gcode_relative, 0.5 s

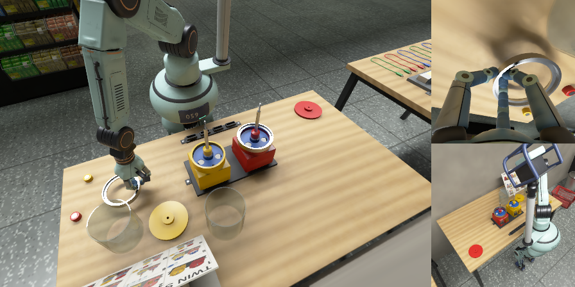R 307 -320 41, 1 -9 -100, 0 -100 9, 4, tips 0 -18 145, 5 3 146, -5 3 146. Base. Camera 793 -185 718, -61 24 -76, 39 92 -3

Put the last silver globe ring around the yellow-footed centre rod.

G91 G1 X-16.6 Y83.0 Z91.4 A0.0 B0.0 C0.0 S23.3
